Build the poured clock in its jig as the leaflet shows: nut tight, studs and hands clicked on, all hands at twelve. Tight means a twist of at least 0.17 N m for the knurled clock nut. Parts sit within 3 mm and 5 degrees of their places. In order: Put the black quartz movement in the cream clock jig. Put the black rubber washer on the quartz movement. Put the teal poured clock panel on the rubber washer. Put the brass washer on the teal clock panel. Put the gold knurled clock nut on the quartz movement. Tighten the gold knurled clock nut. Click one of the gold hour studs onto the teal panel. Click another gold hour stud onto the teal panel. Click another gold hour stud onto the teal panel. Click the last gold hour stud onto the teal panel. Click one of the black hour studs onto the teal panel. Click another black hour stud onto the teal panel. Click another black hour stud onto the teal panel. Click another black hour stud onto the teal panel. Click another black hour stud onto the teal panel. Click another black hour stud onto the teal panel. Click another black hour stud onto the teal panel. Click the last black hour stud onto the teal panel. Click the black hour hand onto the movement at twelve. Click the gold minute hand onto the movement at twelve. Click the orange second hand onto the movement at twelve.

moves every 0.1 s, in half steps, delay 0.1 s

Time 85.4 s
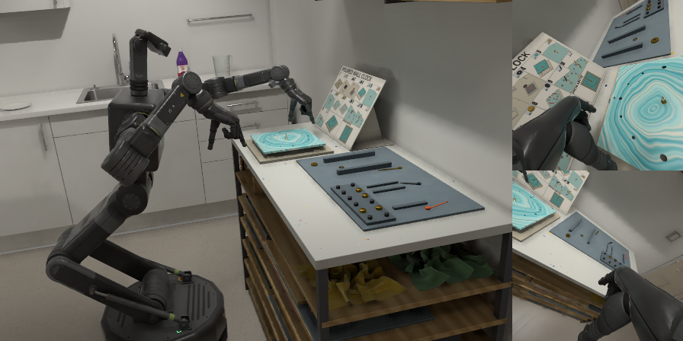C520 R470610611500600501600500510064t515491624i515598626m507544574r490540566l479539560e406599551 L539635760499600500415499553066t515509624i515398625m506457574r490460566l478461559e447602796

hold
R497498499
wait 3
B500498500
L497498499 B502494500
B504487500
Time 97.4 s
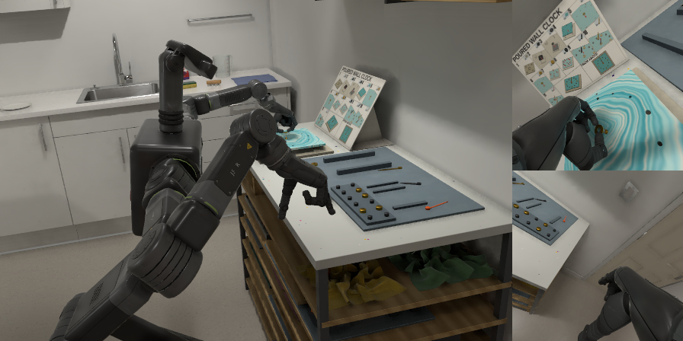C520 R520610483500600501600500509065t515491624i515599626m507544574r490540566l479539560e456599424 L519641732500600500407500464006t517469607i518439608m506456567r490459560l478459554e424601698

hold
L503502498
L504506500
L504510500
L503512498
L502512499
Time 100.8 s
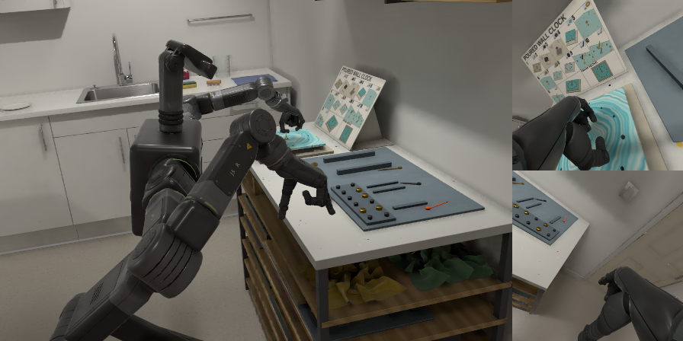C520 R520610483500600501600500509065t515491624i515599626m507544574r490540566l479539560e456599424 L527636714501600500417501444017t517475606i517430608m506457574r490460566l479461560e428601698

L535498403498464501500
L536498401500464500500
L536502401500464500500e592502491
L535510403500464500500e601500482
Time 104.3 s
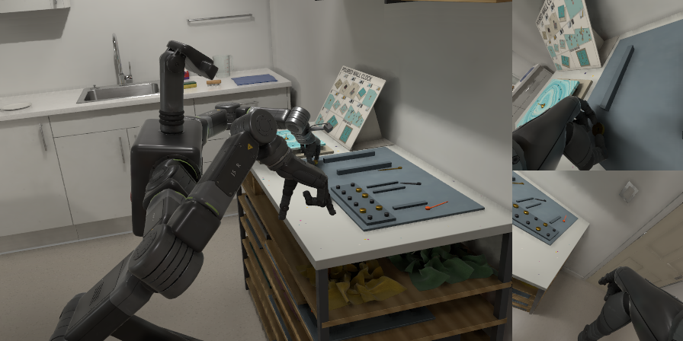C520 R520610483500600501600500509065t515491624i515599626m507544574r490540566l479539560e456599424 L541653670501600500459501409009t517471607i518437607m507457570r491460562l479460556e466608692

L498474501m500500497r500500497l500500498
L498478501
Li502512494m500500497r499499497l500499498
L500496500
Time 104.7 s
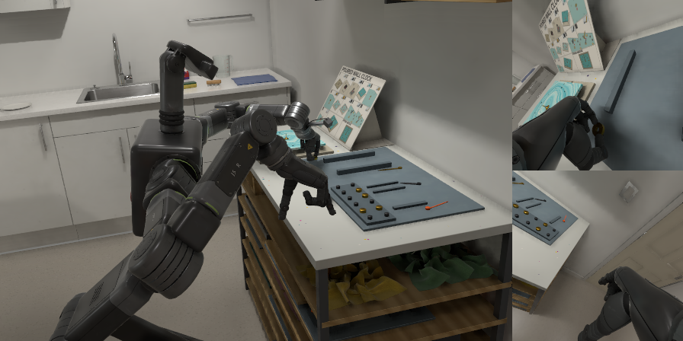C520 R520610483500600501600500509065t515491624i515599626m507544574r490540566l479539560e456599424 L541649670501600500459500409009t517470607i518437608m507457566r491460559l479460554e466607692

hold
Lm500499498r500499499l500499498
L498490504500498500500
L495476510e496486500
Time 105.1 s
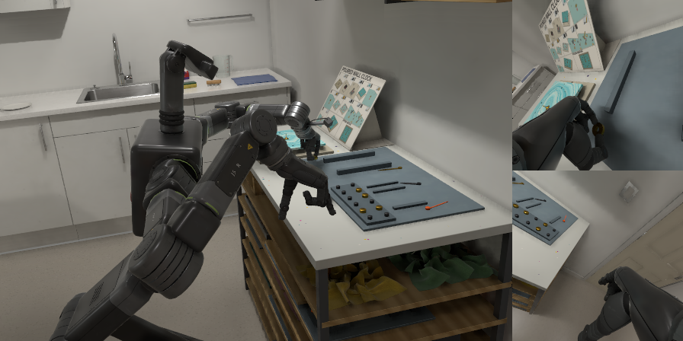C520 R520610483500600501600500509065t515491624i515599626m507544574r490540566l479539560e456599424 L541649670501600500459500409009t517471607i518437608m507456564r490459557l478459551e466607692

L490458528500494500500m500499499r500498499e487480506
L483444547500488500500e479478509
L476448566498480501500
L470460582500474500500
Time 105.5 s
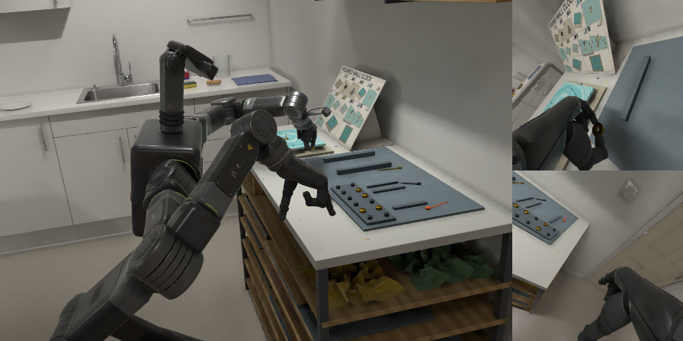C520 R520610483500600501600500509065t515491624i515599626m507544574r490540566l479539560e456599424 L539639678501600500465500406010t517471607i518437608m507455562r490457556l478458551e463604694

L467480588501468502500
L470490582500464500500
L474498570500464500500
L477500560501464502500
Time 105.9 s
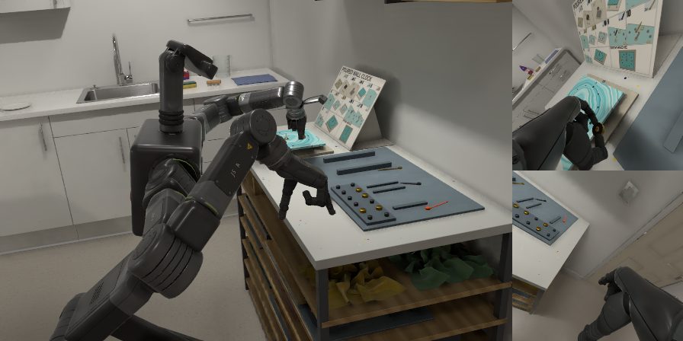C520 R520610483500600501600500509065t515491624i515599626m507544574r490540566l479539560e456599424 L533636695500600500488500401010t517471607i518437608m507455562r490457556l478458551e457602696

L481498555503464501500
L482498550502462499500
L482498545500462500500e506492498
L484498541500464500500e506484498
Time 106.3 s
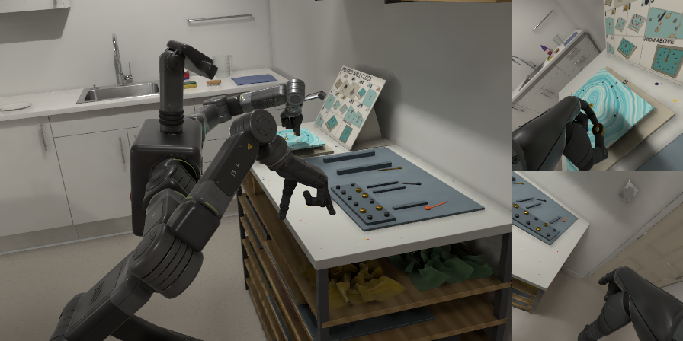C520 R520610483500600501600500509065t515491624i515599626m507544574r490540566l479539560e456599424 L528636707500600500515500401010t517471607i518437608m507455562r490457556l478458551e456603696

L487498539500464500500e508474497
L486500538500464500500e508472497
L486498538503464501500e511470495
L487498535501464502500e513474494
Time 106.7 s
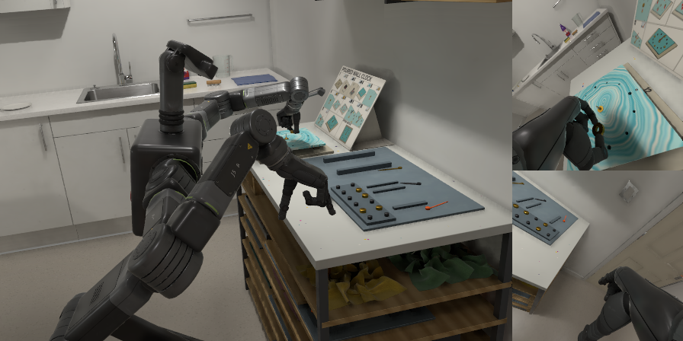C520 R520610483500600501600500509065t515491624i515599626m507544574r490540566l479539560e456599424 L525636715500600500541500409010t517471607i518437608m507455562r490457556l478458551e457598695

L488498534500462500500e515474493
L487500535500462500500e519480492
L488498534502464499500e519482492
L487500532502464499500e523486492
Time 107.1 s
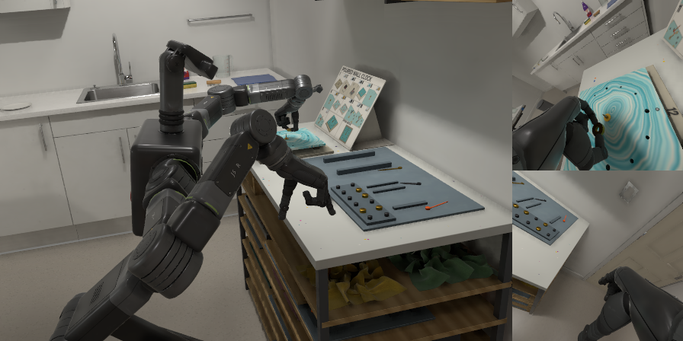C520 R520610483500600501600500509065t515491624i515599626m507544574r490540566l479539560e456599424 L523636723500600500564500423010t517471607i518437608m507455562r490457556l478458551e461593694

L486504530500464500500e525488491
L488508529501466502500
L492512524501472502500
L494518516500482500500
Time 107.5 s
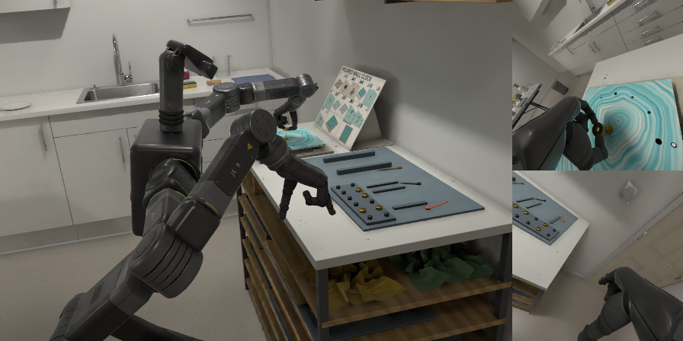C520 R520610483500600501600500509065t515491624i515599626m507544574r490540566l479539560e456599424 L520638729500600500582501442010t517471607i518437608m507455562r490457556l478458551e466591692

L495516508
L497506502502498499500
hold
hold
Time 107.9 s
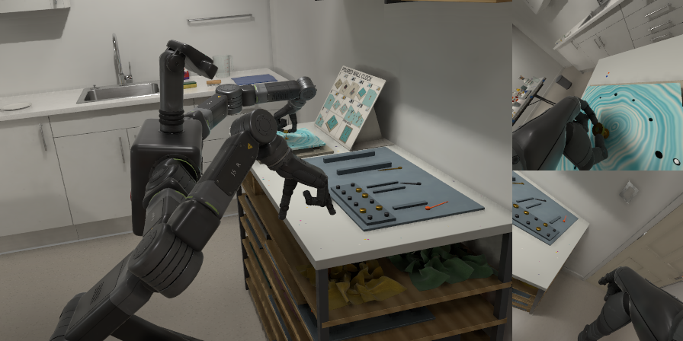C520 R520610483500600501600500509065t515491624i515599626m507544574r490540566l479539560e456599424 L520641731500600501585500447010t517471607i518437608m507455562r490457556l478458551e468592691

hold
L498500497
L497504495
L496506498
L497508499
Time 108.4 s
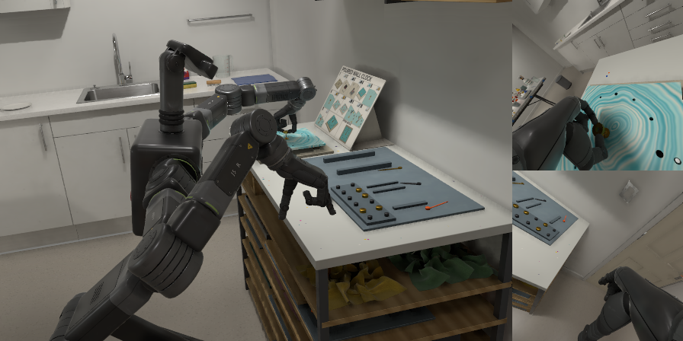C520 R520610483500600501600500509065t515491624i515599626m507544574r490540566l479539560e456599424 L520641731500600501585500447010t517471607i518437608m507455562r490457556l478458551e467592691

L499510498
L501510497
L500508500
L500506500t503489495
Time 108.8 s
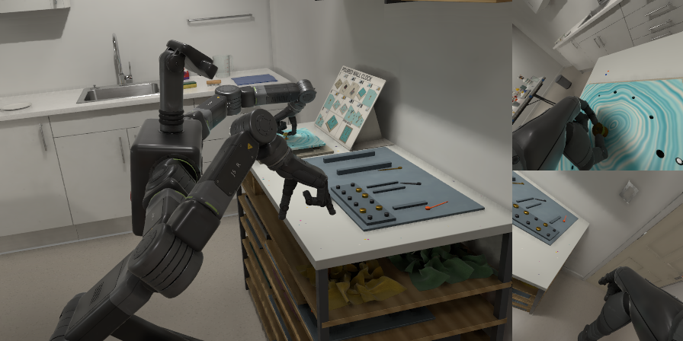C520 R520610483500600501600500509065t515491624i515599626m507544574r490540566l479539560e456599424 L519644731500600501585500447010t517471607i518437608m507455562r490457556l478458551e467593692

L500504500
L501502497
L499502498
L497502499
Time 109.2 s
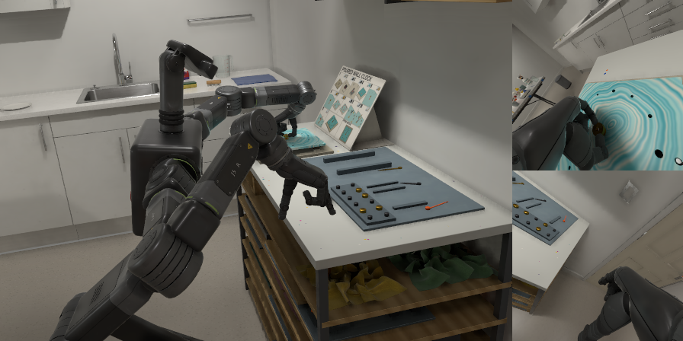C520 R520610483500600501600500509065t515491624i515599626m507544574r490540566l479539560e456599424 L520645731500600501585500447010t518471607i518437608m507455562r490457556l478458551e467594692

L497502499
L499502498
L499502498
L499504498
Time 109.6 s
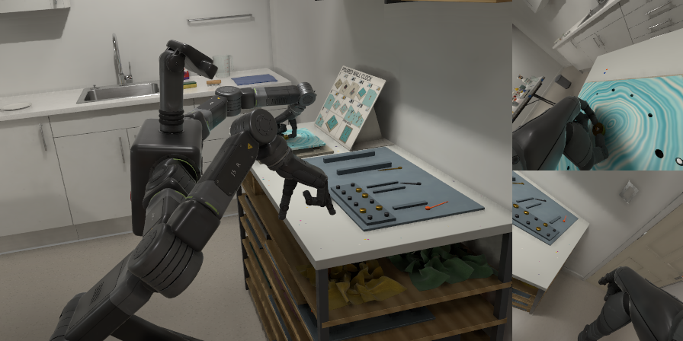C520 R520610483500600501600500509065t515491624i515599626m507544574r490540566l479539560e456599424 L519646731500600501585500447010t518471607i518437608m507455562r490457556l478458551e467594692

hold
hold
L500500500498512501500
L500500500498528501500
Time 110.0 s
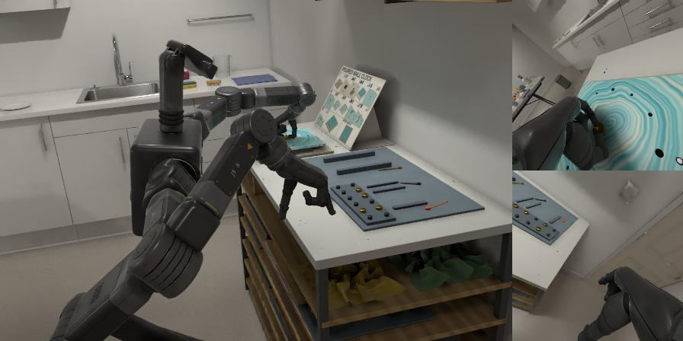C520 R520610483500600501600500509065t515491624i515599626m507544574r490540566l479539560e456599424 L519646731500600501585500447010t518471607i518437608m507455562r490457556l478458551e467594692

L498500501500550500500t501490495i502511494
L498500501500568500500
L498502501500586500500i502510495e418508525
L498502501500600500500
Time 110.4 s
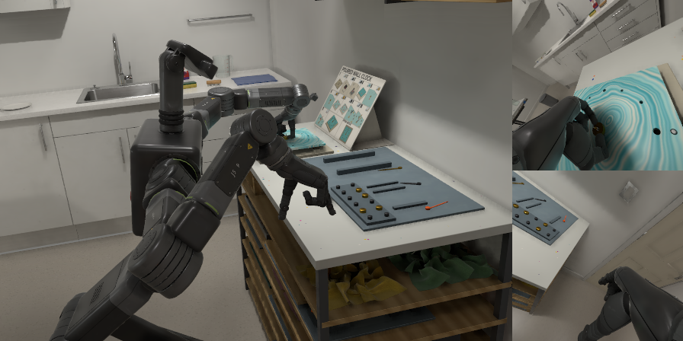C520 R520610483500600501600500509065t515491624i515599626m507544574r490540566l479539560e456599424 L519646731500600500557500418010t518471607i518437608m507455562r490457556l478458551e454595696

L498500501500608500500
L501500502500608500500
L501502502499608498500
L500502500499606498500
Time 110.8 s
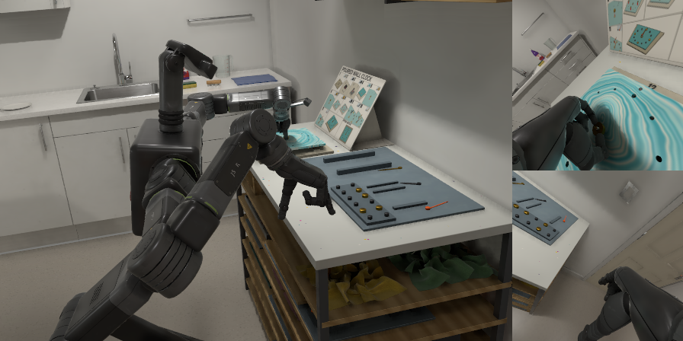C520 R520610483500600501600500509065t515491624i515599626m507544574r490540566l479539560e456599424 L519647731500600500493500400010t518470607i518437608m507455562r490457556l478458551e438600698

L502500499500602500500
L502500499502600499500e452524493
L502500499501596497500
L502500499499594498500
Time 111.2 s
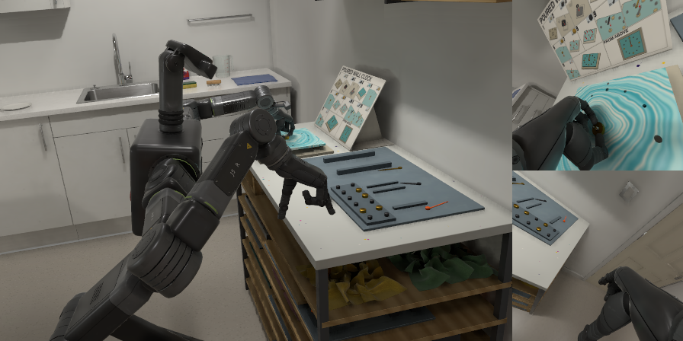C520 R520610484500600501600500509065t515491624i515599626m507544574r490540566l479539560e456599424 L519647732500600500427500431010t518470606i518436608m507455562r490457556l478458551e425605698

L501500497500590500500t501491496
L502500496500588500500
L502500496500588500500
L502500496500586500500
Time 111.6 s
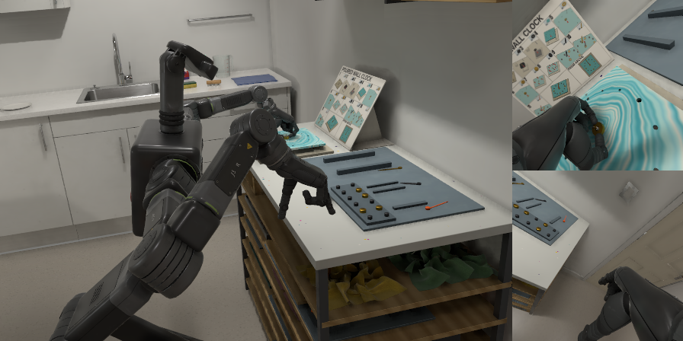C520 R520610484500600501600500509065t515491624i515599626m507544574r490540566l479539560e456599424 L520647732500600500400500491009t518470606i518436608m507455562r490457556l478458551e427605698

L502500496499580498500e570470502
L501500497499560498500
L501500497500540500500
L500500496500520500500
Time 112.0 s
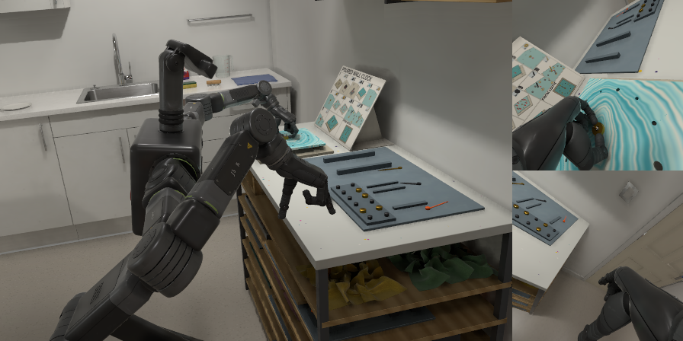C520 R520609484500600501600500509065t515491624i515599626m507544574r490540566l479539560e455599424 L520647732501600499410501544009t518470606i518436608m507455562r490457556l478458551e440599698

L500500496500508500500
hold
hold
L499500498501496502500t501493497i501508496
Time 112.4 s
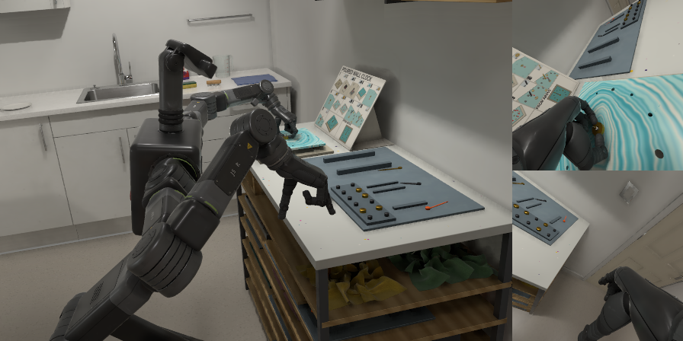C520 R520610484500600500600500509065t515491624i515599626m507544574r490540566l479539560e455599424 L520647732501600500415501552009t517470606i518436608m507455562r490457556l478458551e443599698

L499500498501490502500t500498499i500503499
L499500498500482500500t500501500i500499500
L499500498500470500500t500502500
L499500498500450500500t500503500i500498500
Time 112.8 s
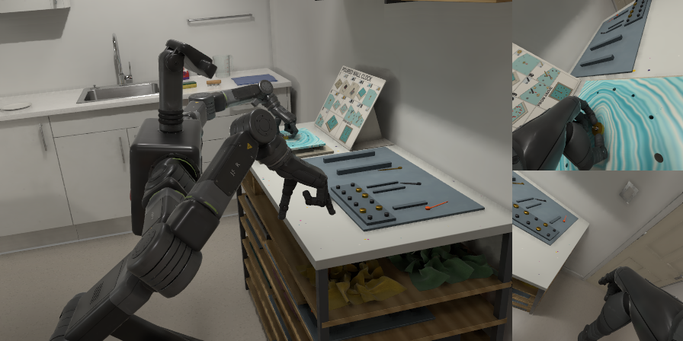C520 R520610483500600501600500509065t515491624i515599626m507544574r490540566l479539560e455599424 L520647732500600500412500547010t517470606i518436608m507455562r490457556l478458551e441599698

L497498499500432500500t500503501i500498500
L497496499500420500500t500502500i500498500
L499496498500416500500i500498500
L498496497502412499500
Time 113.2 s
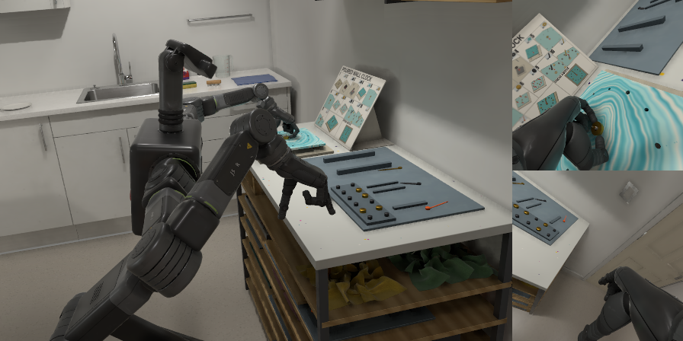C520 R520610483500600501600500509065t515491624i515599626m507544574r490540566l479539560e455599424 L520647732499600500400500503015t517474607i518433608m507455562r490457556l478458551e429603698

L500496496502412499500
L501498497500410500500m500501505r500502504l500501504
L502498499500410500500m500502507
L502498499500404500500m500501507r500501503l500501502
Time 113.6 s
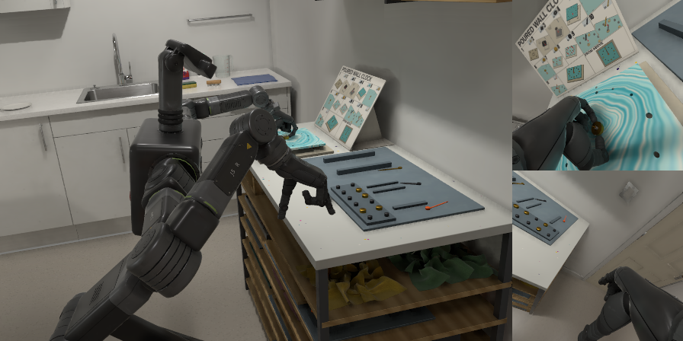C520 R520610483500600501600500509065t515491624i515599626m507544574r490540566l479539560e455599424 L519647732500600500423500436015t517474606i518432608m507456565r490458558l478459552e425603698

L501498497500400500500r500500502l500500502
L501500497500396500500m500500503r500500502
L501498497501394502500m500500503e587480501
L501498497499394503500m500500503r500500502l500500502
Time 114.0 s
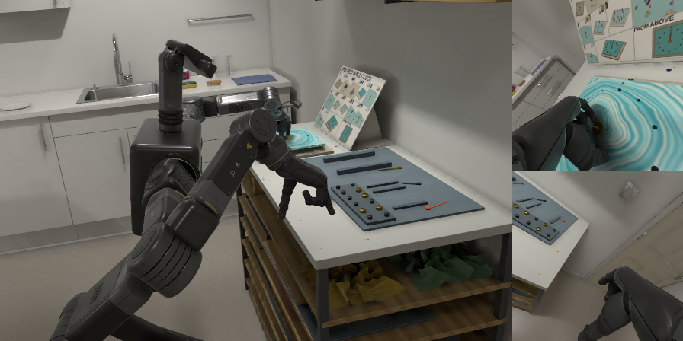C520 R520610483500600501600500509065t515491624i515599626m507544574r490540566l479539560e455599424 L519647731501600500475500403015t517474606i518432608m507456570r490459561l478459555e433601699

L501496497499394503500r500500502e602474489
L501500497499396503500m500500502
L503496498501404502500r500500502l500500502
L501500497499420503500r500500502
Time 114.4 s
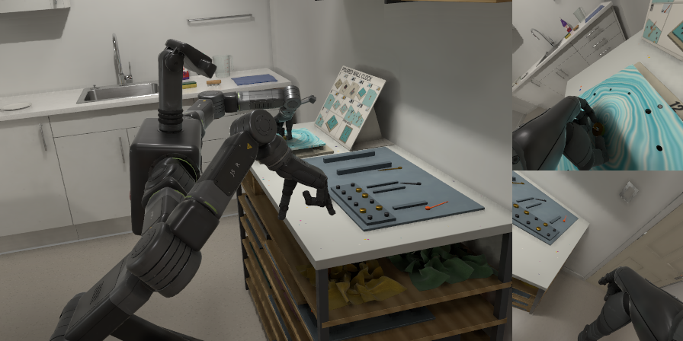C520 R520610483500600501600500509065t515491624i515599626m507544574r490540566l479539560e455599424 L519647731501600501550500413015t517474606i518432608m507456573r490459563l478459557e453597696

L500498496498442501500r500501503l501501503
L498498497498460501500e538494485
L499496498500480500500l501501501
hold
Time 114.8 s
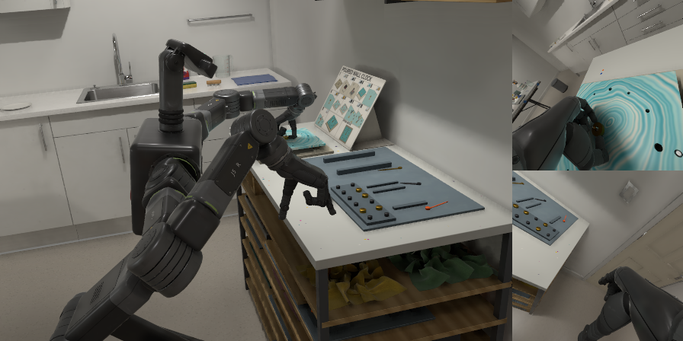C520 R520610483500600501600500509065t515491624i515599626m507544574r490540566l479539560e455599424 L519647731500600500583500444015t517474606i518432608m507456574r490460566l478460560e466596692

L499498498500500500500
hold
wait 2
Lt501495500i500505500
hold
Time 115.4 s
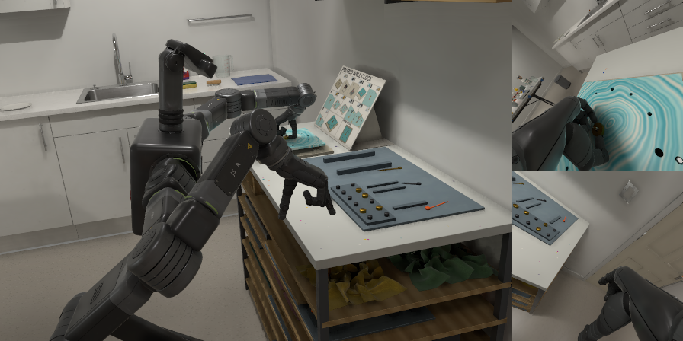C520 R520610483500600501600500509065t515491624i515599626m507544574r490540566l479539560e455599424 L519647731500600500585500447015t517474606i518432608m507456574r490460566l479461560e467596692

Li500505500
Lt500502500i500501500
L500498500t500498499i501504498m500500499r500500499l500500499
Lt500494497i501507496m500500497r500500497l500500497
Lt501490496i502510495l501500497
Lm500500497r500500497
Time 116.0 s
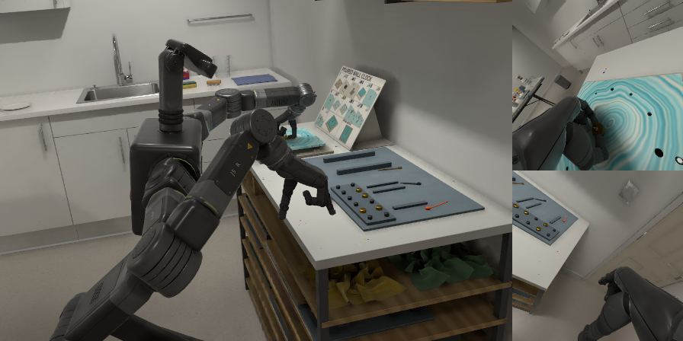C520 R520610483500600501600500509065t515491624i515599626m507544574r490540566l479539560e455599424 L519647731500600500585500447010t517471606i518437608m507456573r490460565l479461559e467596692

L500496500500506500500t501490496i502510496m500500497r500500497l501499498
L500496500500518500500m500500497l500500498
L498498501500538500500m500500497r500500497l500500498
L498498501500560500500m500500497r500500497l500500498
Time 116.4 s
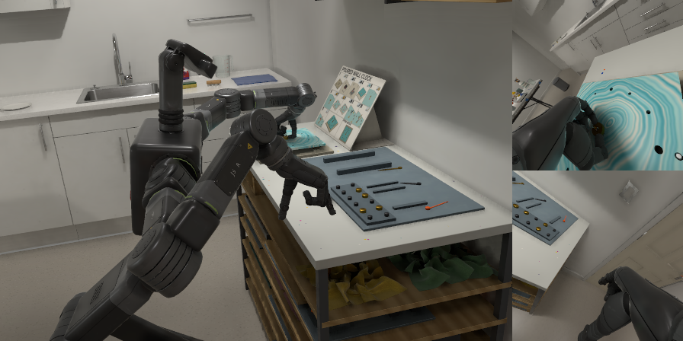C520 R520610483500600501600500509065t515491624i515599626m507544574r490540566l479539560e455599424 L519647731500600500581500442009t517470606i518437608m507456569r490460561l479460555e465596692

L498498501500578500500
L498498501500594500500m500500497r500499497l500499498
L499498503500602500500
L499498503500606500500
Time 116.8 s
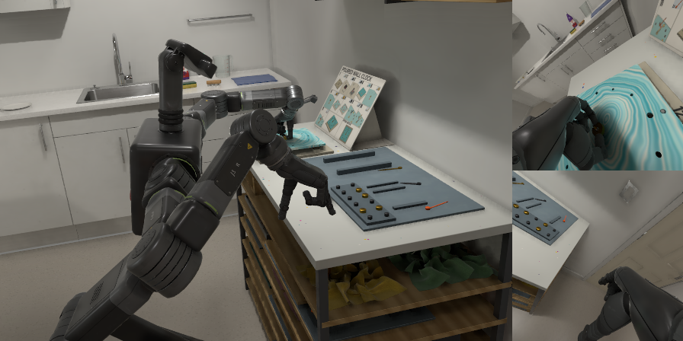C520 R520610483500600501600500509065t515491624i515599626m507544574r490540566l479539560e455599424 L519647731500600500540500408009t517470607i518437608m507456566r491460558l479460553e451598697

L501498502500606500500m500499498r499499499l500499499
L501500502499606498500
L503500501499604498500
L503498501500600500500t502490495r500499499l500499499e447518496
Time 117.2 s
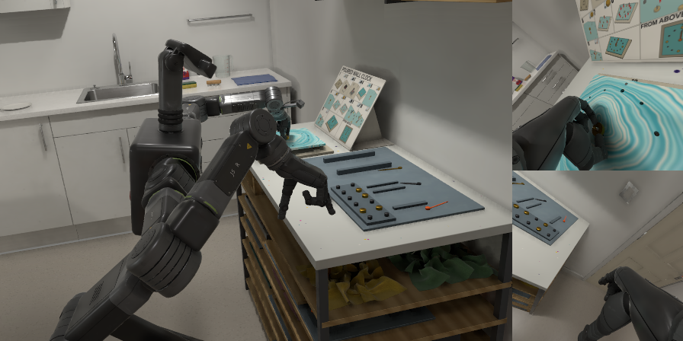C520 R520610483500600501600500509065t515491624i515599626m507544574r490540566l479539560e455599424 L519647732500600500455500411009t517470607i518437608m507455563r490458557l478459552e428602698

L503498501500596500500
L503498498500590500500
L503498498499588498500
L503498498499590498500
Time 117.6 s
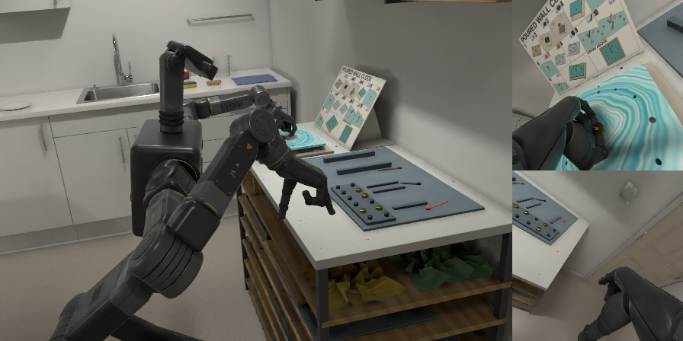C520 R520610484500600501600500509065t515491624i515599626m507544574r490540566l479539560e456599424 L520647732499600500412499452009t517470607i518437608m507455563r490458556l478458551e424604698

L503498498502588499500
L505498497502586499500
L505498497500582500500e568478501
L504498495500570500500
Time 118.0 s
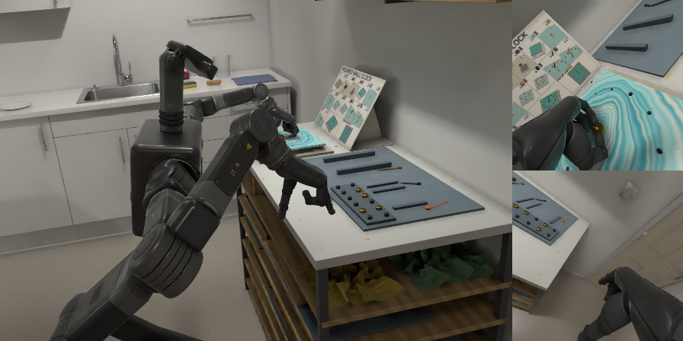C520 R520610484500600501600500509065t515491624i515599626m507544574r490540566l479539560e456599424 L520647732500600500401500514009t518470607i518437608m507455563r490458556l478458551e431602699

L502498496502550499500
Re500504500 L502498496502530499500e537490498
L502498496500514500500
hold
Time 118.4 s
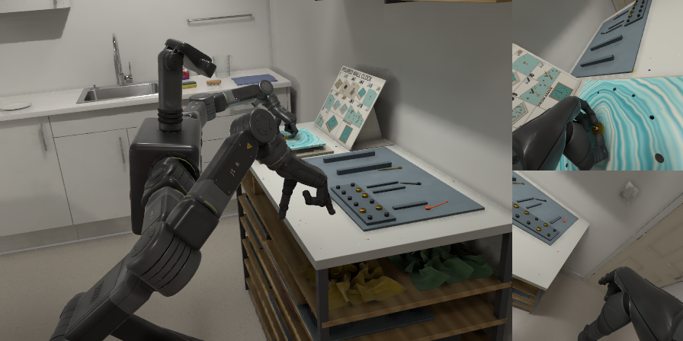C520 R520610484500600500600500509065t515491624i515599626m507544574r490540566l479539560e455599424 L520647732501600500413501550009t518470607i518437608m507455563r490458556l478458551e443599698

hold
hold
L501498497501496502500t501495498i501505498
L501498497501492502500t501500500i500501500
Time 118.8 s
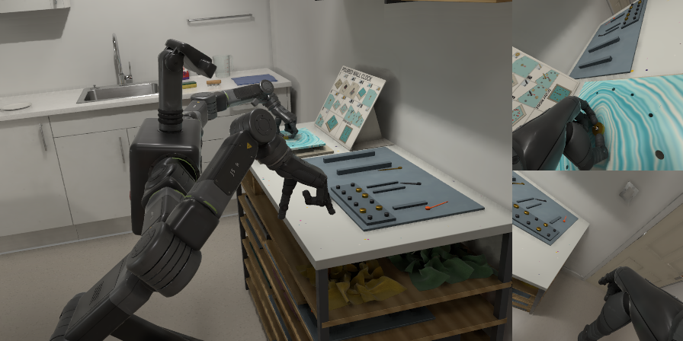C520 R520610484500600501600500509065t515491624i515599626m507544574r490540566l479539560e455599424 L520647732501600499414501552009t518470607i518437608m507455563r490458556l478458551e444599698

L501498497500482500500t500501500i500499500
L501498497500470500500t500502500i500498500
L499498498500452500500t500503500i500497500
L499498498500434500500t500503500
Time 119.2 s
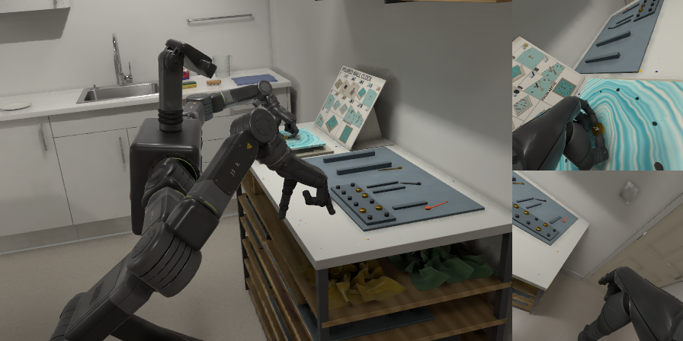C520 R520610484500600501600500509065t515491624i515599626m507544574r490540566l479539560e455599424 L521647732500600500407500537012t517472607i518435608m507455563r490458556l478458551e439600698

L497498499500420500500
L497498499502414499500i500498500m500501503r500501502l500501502
L499498498502412499500t499499499i499499499m500501506r500503503l500502503e461516495
L501498497500412500500r500501506l501502505
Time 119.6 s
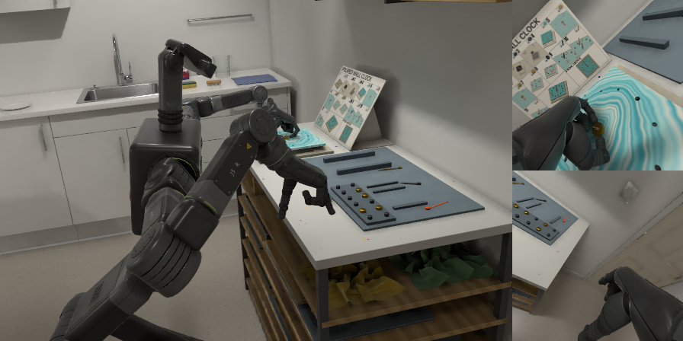C520 R520610483500600501600500509065t515491624i515599626m507544574r490540566l479539560e455599424 L520647732500600500402500480015t518475607i518433608m507456565r490458557l478458552e426603698

L500498500500412500500t500499500m500500506r500501504l500501503
L499498498500408500500m500500505r500500503l501502503
L499498498500404500500m500500505r500500502l501502503
L499498498500400500500r500500502l501501503
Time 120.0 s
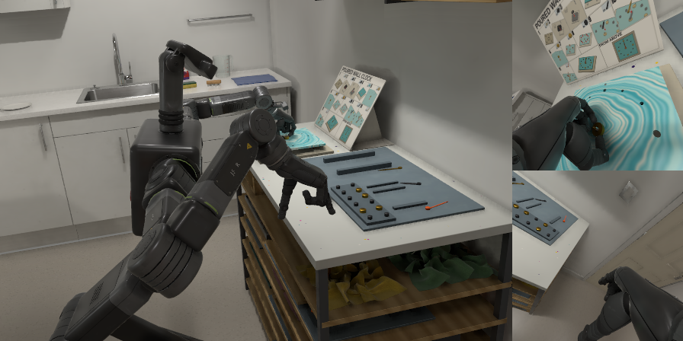C520 R520610483500600501600500509065t515491624i515599626m507544574r490540566l479539560e456599424 L519647732501600500435500424014t517474607i517432608m507456572r490460562l478461556e425604698

L499498498501396502500r500500502
L501500497499394503500r500500502e588476500
L501500497499394503500r500500502l500500501
L500498496499394503500r500500502e599472488
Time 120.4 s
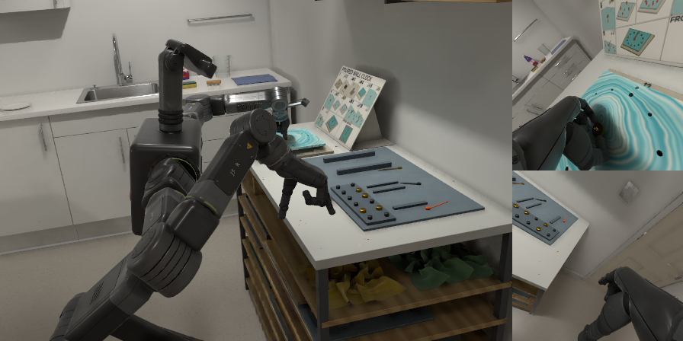C520 R520609483500600501600500509065t515491624i515599626m507544574r490540566l479539560e455599424 L519647732501600500505500400014t517474607i517432608m507456574r490460564l479461559e438600698

L500502496499396503500
L501496497501404502500
L500500496499418503500
L500498496498440501500e556494480
